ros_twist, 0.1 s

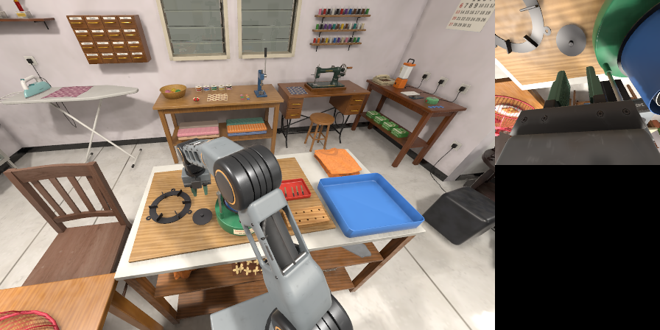R 557 159 191, -1 0 -100, -14 -99 1, 30. Base. Camera 21 141 744, 73 -24 -64, -31 -95 0

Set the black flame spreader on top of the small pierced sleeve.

twist: {linear: {x: 0.012, y: 0.045, z: -0.228}, angular: {x: 0.00, y: 0.00, z: 0.00}}
gripper: {position: 0.030}
cmd_vel: {linear: {x: 0.000, y: 0.000}, angular: {z: 0.00}}
